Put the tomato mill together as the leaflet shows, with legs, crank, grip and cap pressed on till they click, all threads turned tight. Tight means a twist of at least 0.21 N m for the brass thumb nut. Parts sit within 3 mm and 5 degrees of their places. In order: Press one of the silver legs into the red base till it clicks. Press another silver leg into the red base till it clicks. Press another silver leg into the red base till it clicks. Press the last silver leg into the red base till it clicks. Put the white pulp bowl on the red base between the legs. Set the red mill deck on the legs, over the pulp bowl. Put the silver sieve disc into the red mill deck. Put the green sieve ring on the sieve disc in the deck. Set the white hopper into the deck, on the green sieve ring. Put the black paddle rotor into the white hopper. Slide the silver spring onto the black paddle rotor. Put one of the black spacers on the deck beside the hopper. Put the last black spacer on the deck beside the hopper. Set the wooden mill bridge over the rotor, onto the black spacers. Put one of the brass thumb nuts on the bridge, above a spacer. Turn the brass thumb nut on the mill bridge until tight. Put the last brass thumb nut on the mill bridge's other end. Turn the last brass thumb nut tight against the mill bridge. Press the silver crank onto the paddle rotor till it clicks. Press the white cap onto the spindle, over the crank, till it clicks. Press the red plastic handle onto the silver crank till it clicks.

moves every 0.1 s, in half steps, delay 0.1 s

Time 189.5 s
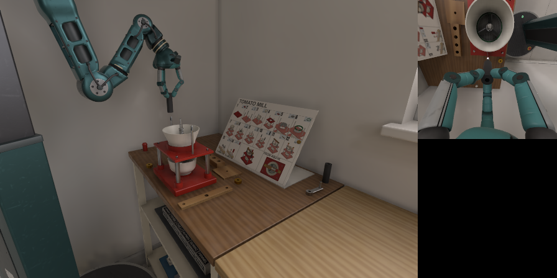C519 R463526459502600500401502489015t500485651i513508651m485509652e409516427

R500522498i474488483
R498520500i474488483
R500516502i474488483
R500510500t499519489i474488483
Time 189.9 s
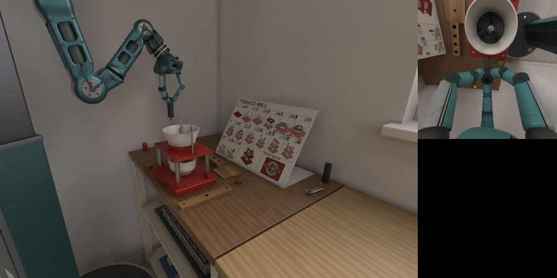C519 R463531458502600501401502487015t500485651i513508651m485509652e406516424

Rt499519489i474488483
Rt499519489i474488483
Ri474488483m528483479
R500502500t499519490i474488483m528483479
R500514500t499519490i474488483
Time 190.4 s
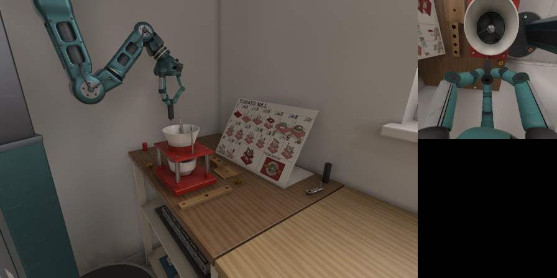C519 R463532458502600501401502487015t500485651i513508651m485509652e405517423

R500530500t499519490i474488483
R500548500i474488483
R500564500t499519489i474488483m528483479
R500568500t499519489i474488483m528483479
